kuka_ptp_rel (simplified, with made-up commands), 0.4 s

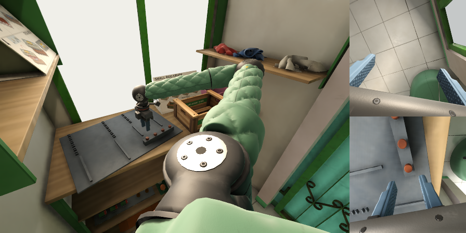R joints 74 105 -87 122 86 -77 -42, 449 -662 137, 0 0 -100, -86 50 0, 40. L joints -16 77 -3 137 58 -91 60, 457 466 51, 6 17 -98, 25 -96 -15, 110. Torso joints 703. Base. Head -72 34. Camera 84 -85 661, 26 -79 -56, -95 -31 0

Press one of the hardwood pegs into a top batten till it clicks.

R: PTP_REL {A1 -0.32, A2 -0.28, A3 -0.21, A4 -0.15, A5 -0.20, A6 0.28, A7 -0.01}
L: PTP_REL {A1 0.14, A2 -0.05, A3 -0.11, A4 -0.04, A5 0.00, A6 -0.06, A7 -0.04}
